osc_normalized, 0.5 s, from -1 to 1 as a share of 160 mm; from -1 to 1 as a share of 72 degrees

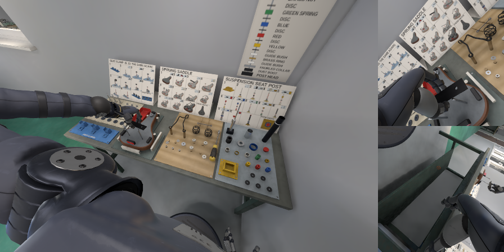R 229 -164 702, 95 -2 -30, -5 98 -22, 96, tips 15 -12 123, 21 106 124, 4 106 125, -13 107 122, -28 104 102. L 351 514 956, -1 6 -100, -99 -15 0, 24, tips 15 -26 124, 24 -64 126, 6 -66 125, -10 -42 56, -22 -42 51. Head 32 49. Camera 117 41 1447, 56 35 -75, 52 -85 0

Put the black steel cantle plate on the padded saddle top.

[0.000, 0.000, 0.000, 0.000, 0.000, 0.000, -1.00, 0.000, 0.000, 0.000, 0.000, 0.000, 0.000, 0.000, 0.000, 0.000, 0.000, 0.000, 0.000, 0.000, 0.000, 0.000, -0.093, 0.138, -0.051, 0.020, -0.028, 0.103, 0.82, 0.000, 0.000, 0.000, 0.000, 0.000, 0.000, 0.000, 0.000, 0.000, 0.000, 0.000, 0.000, 0.000, 0.000, 0.000, 0.000, 0.000]
